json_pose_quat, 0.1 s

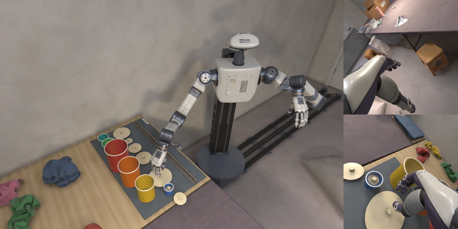R 598 -543 121, -1 2 -100, 81 -58 -2, 27, tips 15 26 124, 24 68 125, 7 68 125, -10 40 66, -21 39 60. L 440 250 342, 0 0 -100, -100 0 0, 96, tips 15 12 123, 21 -106 124, 4 -106 125, -13 -107 122, -28 -104 102. Base. Camera 1499 -494 1253, -78 2 -62, 4 100 -2
{"right": {"position": [0.598, -0.543, 0.121], "rotation": [0.013, -0.889, -0.458, -0.001], "gripper": 0.027, "thumb": [0.015, 0.026, 0.124], "index": [0.024, 0.068, 0.125], "middle": [0.007, 0.068, 0.125], "ring": [-0.010, 0.040, 0.066], "little": [-0.021, 0.039, 0.060]}, "left": {"position": [0.440, 0.250, 0.342], "rotation": [0.000, 0.707, -0.707, 0.000], "gripper": 0.096, "thumb": [0.015, 0.012, 0.123], "index": [0.021, -0.106, 0.124], "middle": [0.004, -0.106, 0.125], "ring": [-0.013, -0.107, 0.122], "little": [-0.028, -0.104, 0.102]}, "base": [0.000, 0.000, 0.000]}

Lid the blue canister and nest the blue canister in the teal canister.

{"right": {"position": [0.551, -0.573, 0.121], "rotation": [0.029, -0.892, -0.451, 0.001], "ring": [-0.010, 0.040, 0.065]}}
